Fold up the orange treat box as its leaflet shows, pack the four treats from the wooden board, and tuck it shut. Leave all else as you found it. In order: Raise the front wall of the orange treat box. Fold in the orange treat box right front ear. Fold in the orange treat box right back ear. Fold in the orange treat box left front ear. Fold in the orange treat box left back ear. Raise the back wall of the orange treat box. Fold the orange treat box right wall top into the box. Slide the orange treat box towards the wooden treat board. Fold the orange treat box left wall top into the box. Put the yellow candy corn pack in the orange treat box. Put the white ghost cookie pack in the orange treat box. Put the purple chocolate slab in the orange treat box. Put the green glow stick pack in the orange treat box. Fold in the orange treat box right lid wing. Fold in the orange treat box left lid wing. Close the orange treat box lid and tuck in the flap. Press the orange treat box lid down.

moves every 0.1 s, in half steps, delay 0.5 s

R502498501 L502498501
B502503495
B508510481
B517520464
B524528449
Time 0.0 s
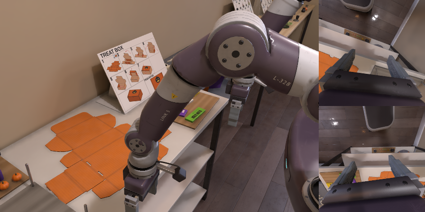C532 R572629441500600500459500409094e607513431 L498650364501600500459500409094e535535354

B528533440
R495500497 B530534437
B529532439
B525528447
B518521461
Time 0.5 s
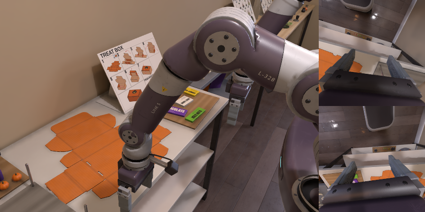C532 R570629443499600500449500414094e603513429 L487650375501600499448500415094e525535359

B509511480
B505508494
B508516500
B516529501
B521538501
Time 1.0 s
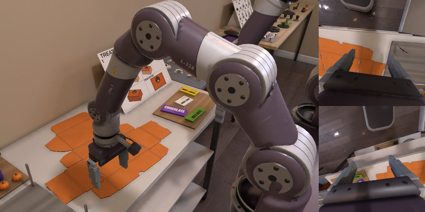C532 R564629445500600500434500425094e596512425 L471650394501600499433500426094e505535372

B523542501
B521538501
B516528500
B507513500
hold
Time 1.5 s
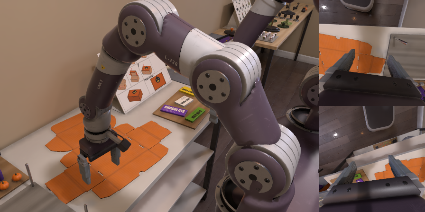C532 R554629441499600500433500425094e583513420 L461649390500600499433500426094e492535369

hold
hold
hold
hold
hold
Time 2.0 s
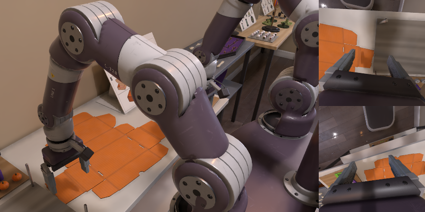C532 R540629436500600500434500425094e571512416 L446650385501600499433500426094e479534364

hold
hold
hold
R461508506499476504482 L534498521497526505500
R420516512500450508500 L567498544492552508500
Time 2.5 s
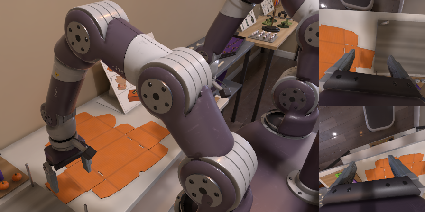C532 R540629436500600500434500425094e571513416 L446650385501600499433500426094e479535364

R407520517499440510500 L581496554489562510500
R407520517499440512500 L583496555491562510500
R407518515499442512500 L583496553491562510500
R405518514499442512500 L584496551491562510500
R403518514498440514500 L584496551491562510500
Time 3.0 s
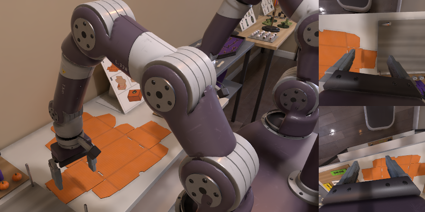C532 R532631438497600500448498415076e565515418 L454650390497600497420496440094e484533369

R403520516498440514500 L581496552491562510500
R405520516501440513500 L581498552491562510500
R405520514501440513500 L583498553492562508500
R405518514498440514500 L584496551492562508500
R403518514498442514500 L577496547492558508500
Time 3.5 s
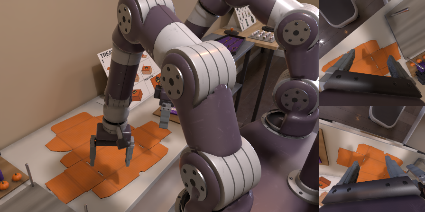C532 R507637443490599495501495400076e551525425 L475649404483598493402483494094e502531379

R403518514499442512500 L548498531495536505500
R410518514501444513500 L518498511498514501500
R442512508501464511500
hold
hold
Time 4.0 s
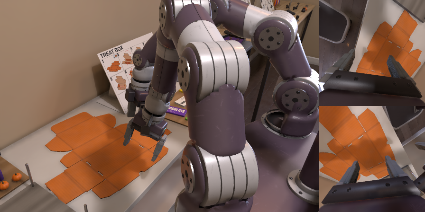C532 R481642447485598486554496416076e537541431 L497648418471596498417476550094e520532386

hold
hold
hold
R500502500 L501504498
R501512498e498518501 L501512498e499514502
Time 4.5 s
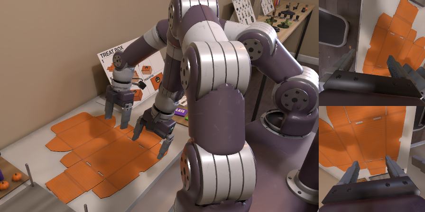C532 R468645449484597482574500433076e530552433 L499648420471596499420476555094e522532387

R501526498e498532501 L501526498e500528500
R501538498e498542501 L501538498e499540502
R501548498e497548503 L501548498e498548506
R502546499e498548501 L502546499e499546504
R502540499e499546502 L502542499e500544500
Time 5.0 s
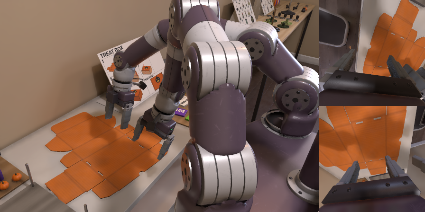C532 R468646450483597482574500433076e530553433 L499650420471596499420476555094e522534387

R501540498500500500500e499546502 L502542499e500544500
R501540498e498546501 L501540498e500544500
R501540498e498544501 L501540498e498542501
R502538499e500542500 L501538498e499540502
R502538499e500542500 L501538498e500540500
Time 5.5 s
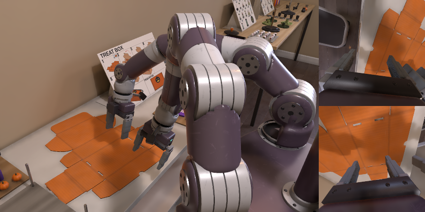C532 R468659450484597482574500433076e530565433 L499663420471596499420476555094e522546388

R502538499e499542502 L501538498e500542500
R501536498e499542502 L501538498e500540500
R501530498e500538500 L501530498e501534498
R501516498e502526499 L502516499e502522494
Re501512498
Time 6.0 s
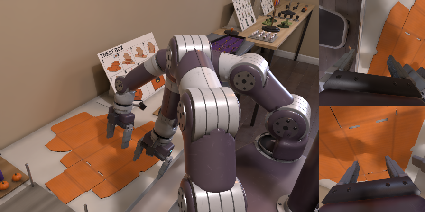C532 R469670450484597482574500433076e530576433 L499673419471596499420476555094e521557388

hold
hold
hold
hold
L501502498
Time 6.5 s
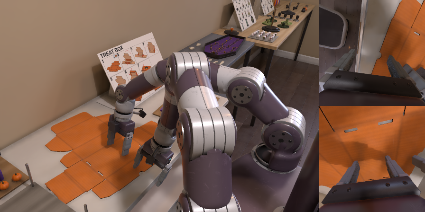C532 R468676449484597482574500433076e530584433 L499680419471596499420476555094e522564387

L501506498
L501510498
L501510498
L500510500
L500510500
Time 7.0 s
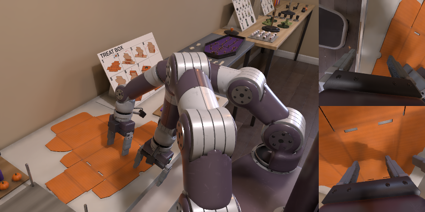C532 R468676449484597482574500433076e530584433 L499680419471596499420476555094e522564387

L501498498
hold
hold
hold
hold
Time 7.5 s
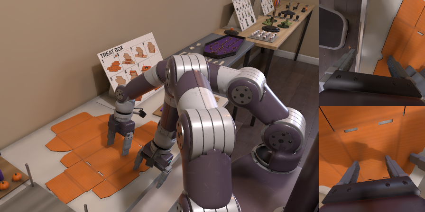C532 R468676449484597482574500433076e530584433 L499682420470595499420476555094e521566388

hold
L502500499
L502506499
R503498497 L503512497
R510498492 L516512488
R518498488 L533512478
R525498484 L544510468
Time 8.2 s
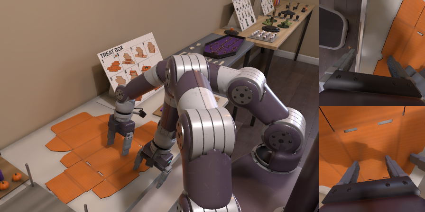C532 R468676449484597482574500433076e530584433 L499682419471596499420476555094e521566388

R527498482 L545510464
R527498482 L543510464
R525498484 L543510464
R523498483 L543512464
R523496483 L540508465
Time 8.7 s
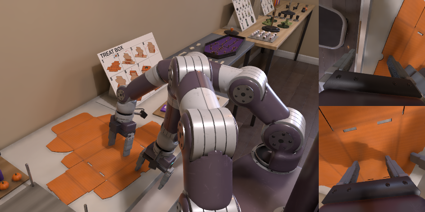C532 R471676447483597482574500433076e532581432 L503683417469595501420473554094e525565386

R525498484 L530496471
R523498483 L517484482
R513498489 L508484492
L503492497
R502500499
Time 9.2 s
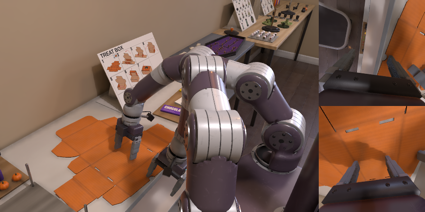C532 R477676443483597482574500433076e535576430 L513683411469595501420473554094e532564383

hold
hold
hold
R501498498
R501496496 L501498498
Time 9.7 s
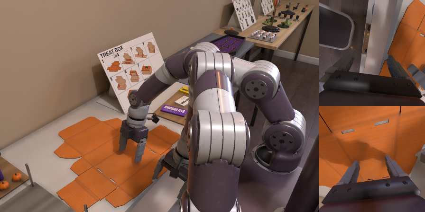C532 R481676441484597482574500433076e537574429 L516680408470596499420476555094e533561381

hold
R501498498
hold
hold
L478496515
L454494533
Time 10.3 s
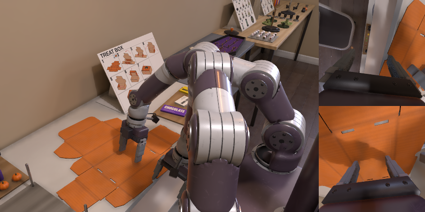C532 R481676441484597482574500433076e537573429 L516680408471596499420476555094e532561381

L447504536
L455512530
L475512518
L492506506
L502508501
R503498497 L505512497
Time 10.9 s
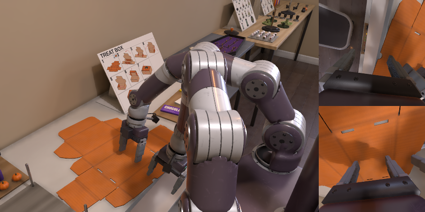C532 R481676441484597482574500433076e537574429 L508680413471596499420477555094e527562384

R508500494 L518512488
R513500491 L533510476
R515498490500498500500 L542510467
R515496490 L540508465
R516498488500498500500 L527494474
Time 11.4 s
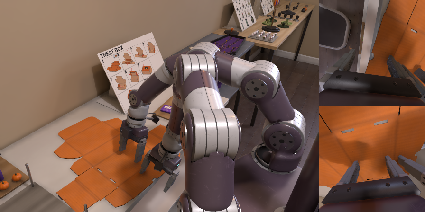C532 R481676440484597482574500433076e537573429 L505683416470595499420475554094e526565386

R515498490500498500500 L515482483
R510498492 L506482493
hold
hold
L501500498
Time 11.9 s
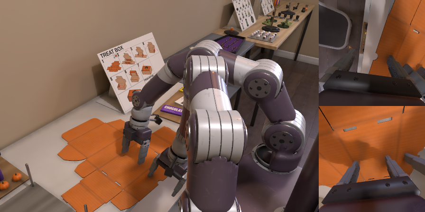C532 R485676438484597482575500434076e538571427 L513682411469595500420474555094e531564383

hold
R500502500
R498508499
R498510501
R498510499
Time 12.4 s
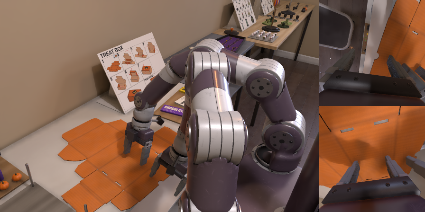C532 R486676437484597482575500434076e539571427 L513680410470596499420476555094e531562382

R500510500
R500510500
R501498498
hold
hold
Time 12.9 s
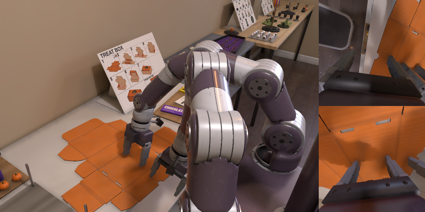C532 R485678438484597482575500434076e538572428 L513680410471596499420476555094e531562382

R502498499
hold
hold
R501504498 L479502494502502501500
R501510498 L454504492503504503500
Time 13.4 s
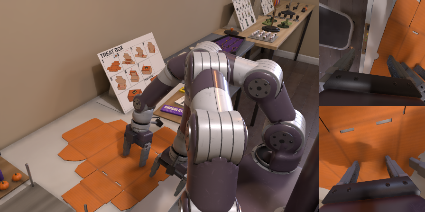C532 R485678438484597482575500434076e538573427 L513680410471596499420476555094e531562382

L442504491505506505500
L440504491508508508500
L440502491510510509500
L444500492510512509500
L453500492510510509500
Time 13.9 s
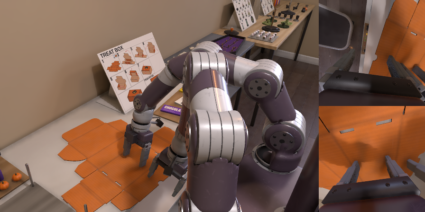C532 R485678438484597482575501434076e538573428 L507681409469595501421474556094e528562382

L462500494508506508500
L478500496
L492500498501502502500
hold
L500498500
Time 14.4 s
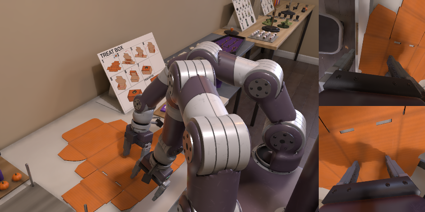C532 R485678438484597482575500434076e538573428 L494682407464593511428465560094e521565374

hold
hold
hold
L499498502
hold
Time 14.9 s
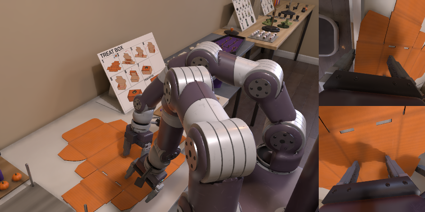C532 R485678438484597482575501434076e538573428 L491682407463592514430462561094e520566372

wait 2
R501512498 L496482499
R501514498 L494464498
L493458502
L489458510499500498500
L481458516496500493500
L478462521493500488500
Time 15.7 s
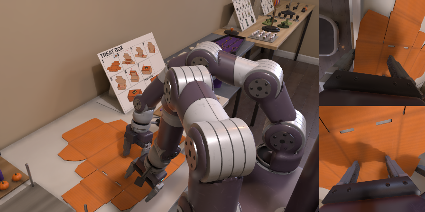C532 R485679438484597482575501434076e538573428 L491680407463592514430462561094e520564372

L474468526494500484500
L469472531498502483500
L464478534502502484500
L464484534504502486500
L470490529506502491500
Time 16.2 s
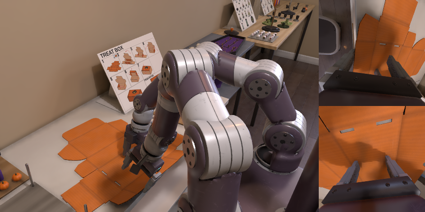C532 R485678438483597483575501434076e538573428 L488670408468594510429469563094e517554373

L475494523507502496500
L478496519507500498500
L481500518504500499500
L489518510
L497536503502500501500
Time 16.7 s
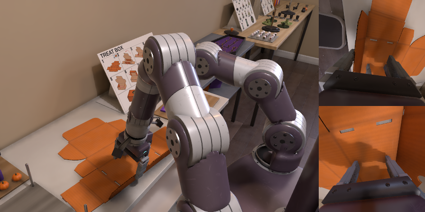C532 R485679438484597482575501434076e538573428 L481665416482598510426480564094e508551376

L500530500
hold
L498502501
hold
L500500500500500500460
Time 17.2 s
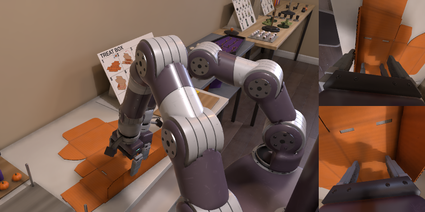C532 R485679438484597482575501434076e538573428 L479668418485598512426481565094e505554378

L512506487494500492460
L525510476488500484460
L532512471482502481460
L532512471482502481460
L519508482491500487500
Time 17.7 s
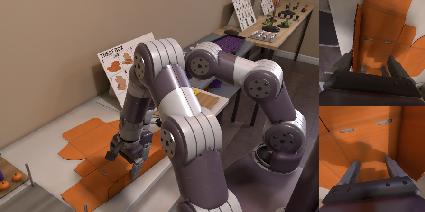C532 R485678438483597482575501434076e538573428 L479670417486598512426482565064e505555379

R503508497
R503468497 L503508497499498498500
R503420497
R502388499
R512390501500502500500
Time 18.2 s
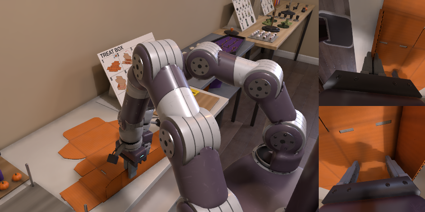C532 R485678438484597482575501434076e537573428 L486672412499600500426499567007e504555379

R533420507499518498500
R555456512495538495500
R562482514494556492500
R563498512492568492500
R561504512492574490500
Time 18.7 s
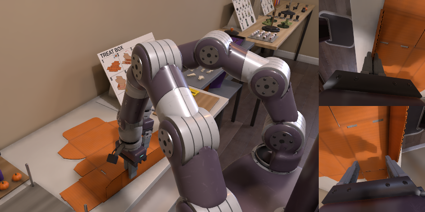C532 R486659438483597482575501433076e545561424 L486672412499600500426499567007e504555379

R559504511494574490500
R559504511494574490500
R561504512492574490500
R559504511492574490500
R559504511494574490500
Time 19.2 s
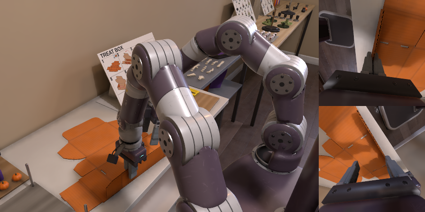C532 R503654441480597487524492403076e557552423 L486672412499600500426499567007e504555379

R559506513494574490500
R555506512494570492500
R535502507497544495500
hold
R502500499501502498500
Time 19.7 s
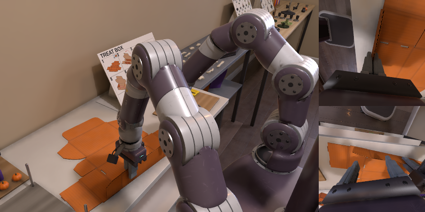C532 R517655444481598494463487408076e565547421 L486672412499600500426499567007e504555379

hold
hold
R499526502500500500460
R499554504500500500460
R499568504500500500460
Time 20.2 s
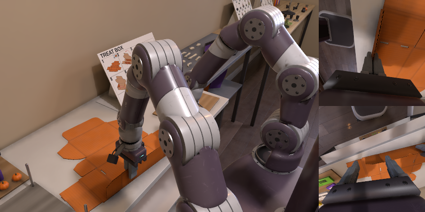C532 R525656446483598497434486426076e569546421 L486672411499600500426499567007e504555379

R498562508500500500464
R488538524
R473512538498500499500
R461500539494500498500
R451498530494500498500
